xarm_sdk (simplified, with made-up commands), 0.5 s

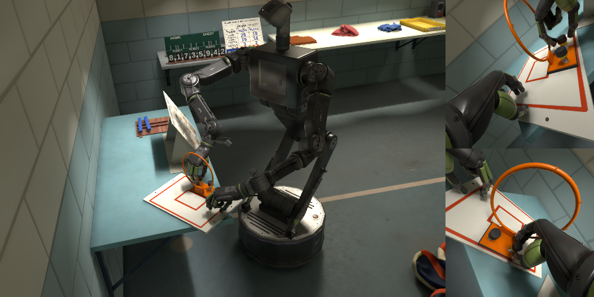R 551 -46 767, 8 -5 -100, 100 5 8, 27, tips 15 26 124, 24 69 126, 6 68 125, -9 40 64, -21 39 58. L 630 137 739, 26 -32 -91, -57 71 -41, 29, tips 15 -25 124, 24 -69 125, 6 -70 125, -10 -40 66, -22 -39 59. Base. Camera 1428 1037 1724, -59 -62 -51, -70 71 -6
right.set_servo_cartesian([551.5, -46.3, 767.2, 175.3, 2.9, 92.7])
right.set_gripper_position(240)
right.move_thumb(14.6, 26.3, 123.8)
right.move_index(24.0, 69.0, 125.7)
right.move_middle(5.9, 67.8, 125.0)
right.move_ring(-9.5, 39.7, 64.1)
right.move_little(-21.3, 39.4, 57.9)
left.set_servo_cartesian([630.5, 137.3, 738.8, -155.7, 0.3, -141.1])
left.set_gripper_position(261)
left.move_thumb(14.8, -24.9, 124.3)
left.move_index(24.0, -69.3, 125.3)
left.move_middle(6.5, -69.5, 125.0)
left.move_ring(-10.0, -40.3, 65.7)
left.move_little(-21.6, -39.0, 59.5)
base.move(0.0, 0.0, 0.0)

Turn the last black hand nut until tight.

right.set_servo_cartesian([552.9, -46.7, 766.4, 176.6, 4.3, 116.1])
right.set_gripper_position(147)
right.move_thumb(14.6, 31.5, 124.7)
right.move_index(24.1, 62.1, 125.7)
right.move_middle(5.9, 60.8, 125.2)
right.move_ring(-9.5, 39.7, 65.0)
right.move_little(-21.2, 39.4, 59.0)
left.set_servo_cartesian([628.1, 137.7, 729.6, -156.0, 0.2, -141.2])
left.set_gripper_position(371)
left.move_thumb(14.0, -11.9, 125.2)
left.move_index(24.0, -69.5, 125.3)
left.move_middle(6.4, -69.7, 125.1)
left.move_ring(-10.1, -40.4, 65.8)
left.move_little(-21.3, -39.1, 59.5)
